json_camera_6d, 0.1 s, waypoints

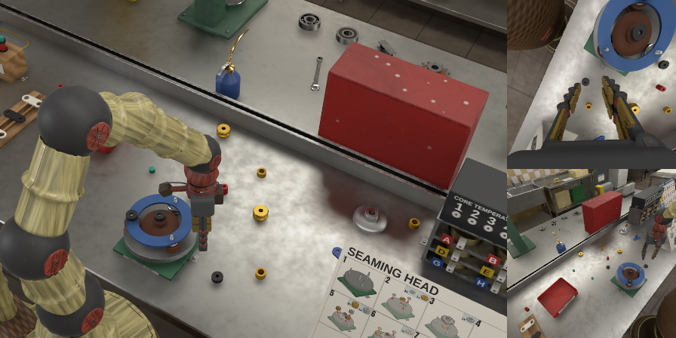R -121 156 1635, -5 68 74, -10 -74 67, 46. Base. Camera 1467, 5 -68 -73
{"arm": {"position": [-0.121, 0.156, 1.635], "rotation": [-0.994, 0.038, -0.099, -0.095, -0.736, 0.671], "gripper": 0.046}, "base": [0.000, 0.000, 0.000]}

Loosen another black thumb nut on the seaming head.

{"arm": {"position": [-0.194, 0.124, 1.658], "rotation": [-0.873, -0.389, 0.294, 0.484, -0.624, 0.614], "gripper": 0.046}, "base": [0.001, 0.000, 0.000]}
